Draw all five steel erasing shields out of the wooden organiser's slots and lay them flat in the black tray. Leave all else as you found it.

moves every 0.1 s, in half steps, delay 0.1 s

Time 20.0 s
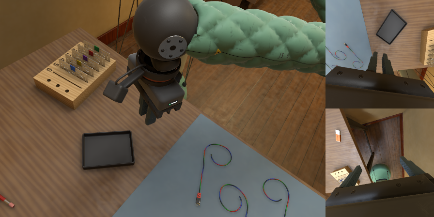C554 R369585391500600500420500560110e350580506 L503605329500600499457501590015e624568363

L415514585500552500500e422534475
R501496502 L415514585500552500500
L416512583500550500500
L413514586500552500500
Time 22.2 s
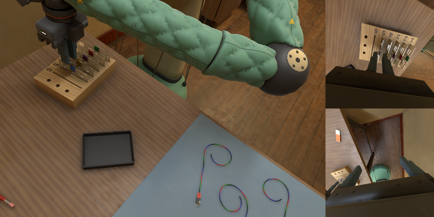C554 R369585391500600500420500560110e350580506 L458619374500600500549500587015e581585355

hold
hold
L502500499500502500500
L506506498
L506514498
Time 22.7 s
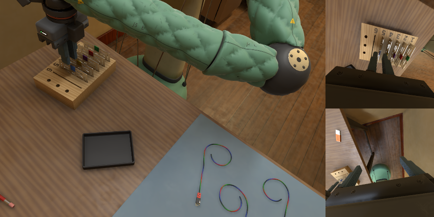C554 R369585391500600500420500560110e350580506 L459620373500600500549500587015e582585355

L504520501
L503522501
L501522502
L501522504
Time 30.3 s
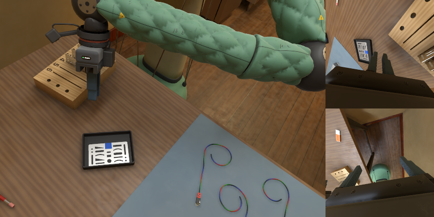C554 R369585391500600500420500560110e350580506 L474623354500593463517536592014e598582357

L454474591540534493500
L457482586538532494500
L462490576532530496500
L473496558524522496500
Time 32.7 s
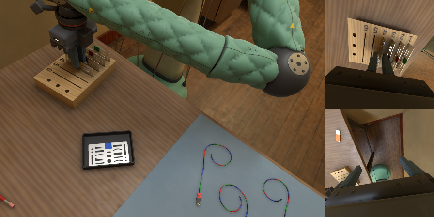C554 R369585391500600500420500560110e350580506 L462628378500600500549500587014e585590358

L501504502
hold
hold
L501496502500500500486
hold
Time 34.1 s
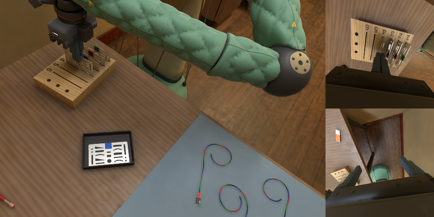C554 R369585391500600500420500560110e350580506 L462619378500600500549500587001e584586356

L513454470488490502500e508444479
L527482442480480503500e530458488
L539506415470470504500
L547520406466468505500
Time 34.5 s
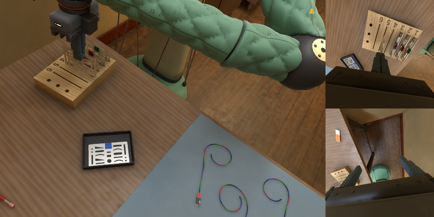C554 R369585392500600500420500560110e350580506 L468615366499599484535515592001e591576354

L549522401464466506500
L549522400462464506500
L551524399460464507500
L551524399460466507500
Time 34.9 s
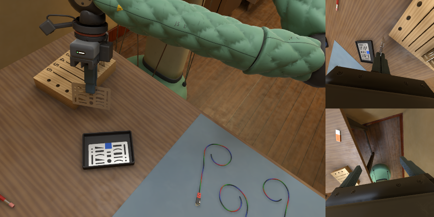C554 R369585391500600500420500560110e350580506 L478620343502591458509542590001e603575356

L548520404462466506500e521502508
L542516418468470504500
L534512438473478502500
L520506464484486501500
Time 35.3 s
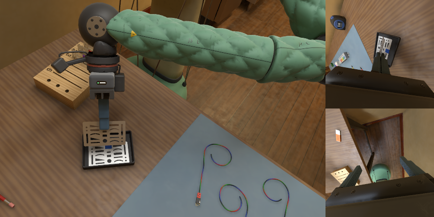C554 R369585391500600500420500560110e350580506 L488625325511578439489562578001e608575358

L506500487492494501500
hold
L501498502
hold
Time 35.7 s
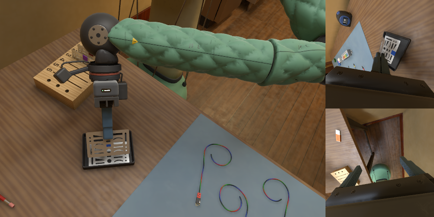C554 R369585391500600500420500560110e350580506 L489625322512576437487565575001e608576358

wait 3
L499496504
L497496505
hold
hold
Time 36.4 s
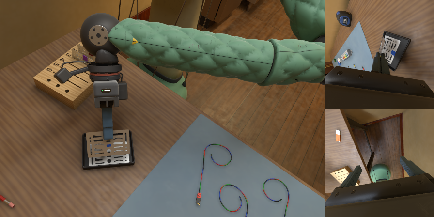C554 R369585391500600500420500560110e350580506 L489625323512576437487565575001e608576358

hold
L502508499
L501522497501500502500
L501526497
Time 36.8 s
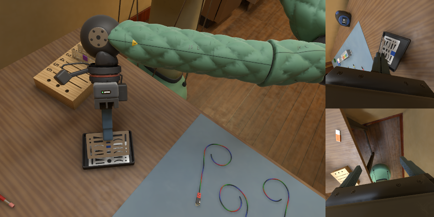C554 R369585391500600500420500560110e350580506 L489628322512577437486564575001e609577359

L500520500
L500512500
L501504502498500501514
hold
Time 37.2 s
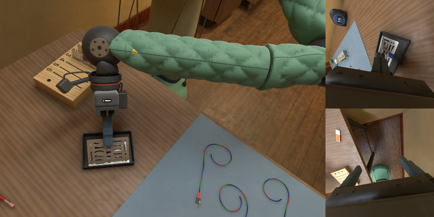C554 R369585391500600500420500560110e350580506 L489632321511576437486564575001e609578359

hold
L499498503
hold
L499506509
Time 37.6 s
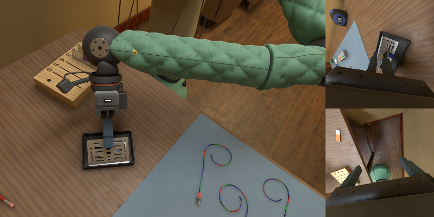C554 R369585391500600500420500560110e350580506 L489632321511576436486565575014e609578359

L499516515
L497520518
L496518518
L496508520
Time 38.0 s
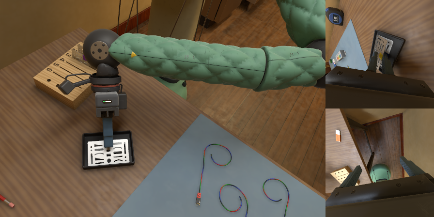C554 R369585391500600500420500560110e350580506 L488637325511576436486565575014e608581360

L497500522
L499496515
hold
hold
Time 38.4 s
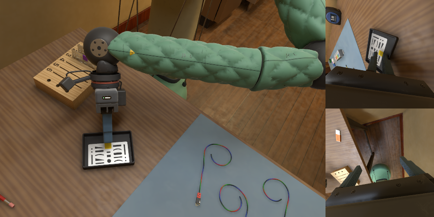C554 R369585391500600500420500560110e350580506 L488637327511576436486565575014e608582360

hold
L498486507
L496474518502502499500e487492494
L489462535506506498500
L480456555512512498500
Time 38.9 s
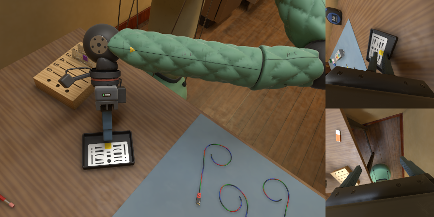C554 R369585391500600500420500560110e350580506 L487632331510578438488563577014e607579359

L470462573524522496500
L464466588532530494500
L460470595535534492500
L458470596538534494500e460498486
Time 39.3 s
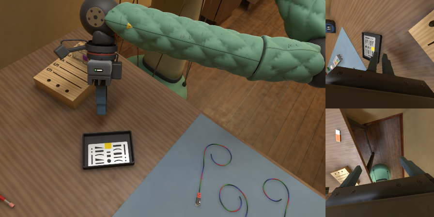C554 R369585391500600500420500560110e350580506 L481626346503587451504549587014e603579358

L457468599538534494500e455500485
L459470600538534494500e448504488
L460474602538536494500
L463482597538534494500
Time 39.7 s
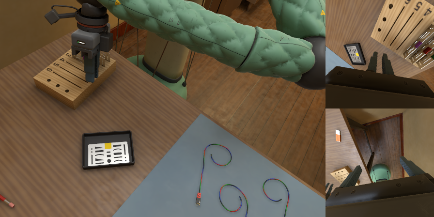C554 R369585391500600500420500560110e350580506 L472620367499597477530522593014e594578355

L467492585532530494500
L477498564524522496500
L486500540516514497500
L495498516
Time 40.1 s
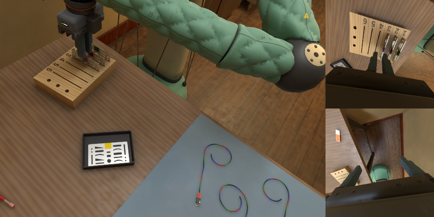C554 R369585391500600500420500560110e350580506 L466619383500600498548501588014e586582355

hold
hold
L501498502
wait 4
L503498501
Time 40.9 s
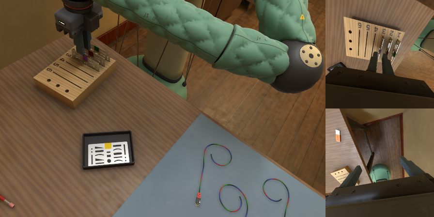C554 R369585391500600500420500560110e350580506 L465619384500600500549500587014e586582355

hold
hold
hold
L501512502
L501528502501500502500
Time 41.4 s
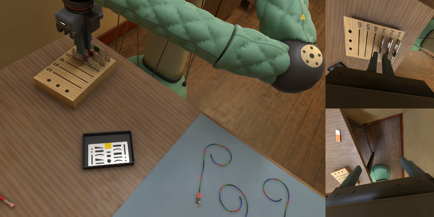C554 R369585391500600500420500560110e350580506 L465620384500600500549500587014e587582355

L501536504
L501534502
L501524502
L501514504
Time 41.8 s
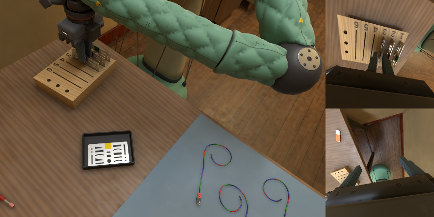C554 R369585391500600500420500560110e350580506 L466627384500600500549500587014e588585356

hold
L499498503
L499496503500500500485
hold
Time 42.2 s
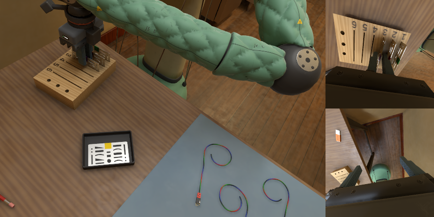C554 R369585391500600500420500560110e350580506 L465629384500600500549500587014e588586357

hold
L501496502
hold
hold
L501484502
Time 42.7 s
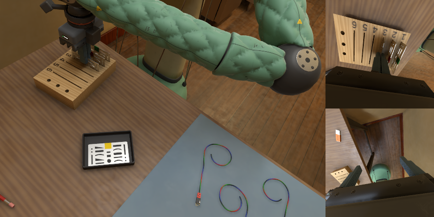C554 R369585391500600500420500560110e350580506 L465629384500600500549500587001e588586357

L501466502
L501446502
L502432499500498500500
L506436485494494500500
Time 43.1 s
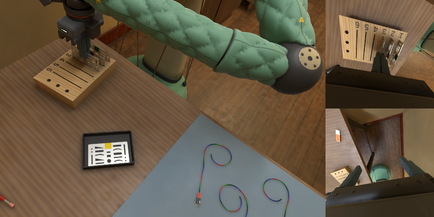C554 R369585391500600500420500560110e350580506 L466621384500600500549500587000e587582355

L514456466488488502500
L525486435478478503500
L536508406468470504500
L541520394464468506500
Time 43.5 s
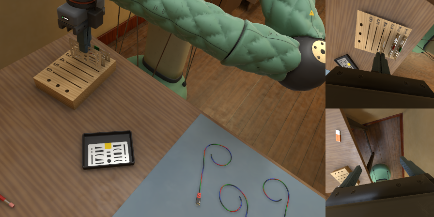C554 R369585391500600500420500560110e350580506 L469614373499599487538512592000e594577354

L542524391462466506500e542488507
L544524391462466506500
L544522391462466506500
L544522393462466506500
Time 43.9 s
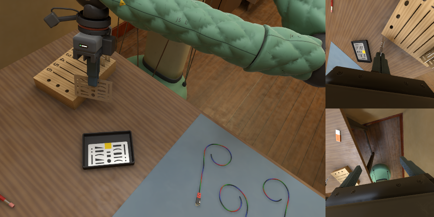C554 R369585391500600500420500560110e350580506 L480620345502591458510542590000e604575357

L542520398464466506500
L539518407466468505500
L532514426472476503500
L518506460484486501500
